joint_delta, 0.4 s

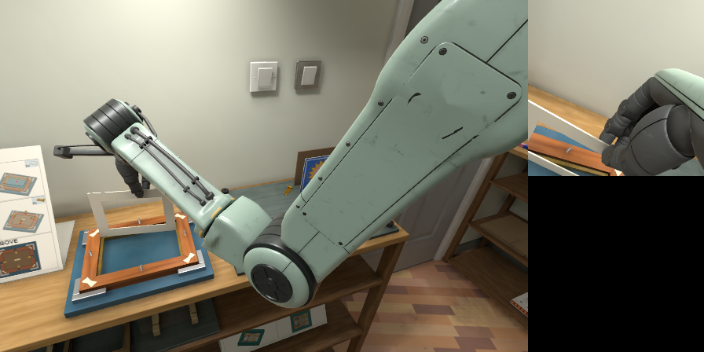R joints -27 16 98 -31 -85 47, 647 184 181, 10 0 -100, 91 -41 9, 0, tips 20 47 148, 31 64 150, 8 66 149, -14 51 67. Torso joints 815. Base. Camera 6 258 588, 71 -48 -52, -53 -85 5

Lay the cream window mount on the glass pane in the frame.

R515457523522615426500t501507498i499496499m499497499r500499501 B500500500
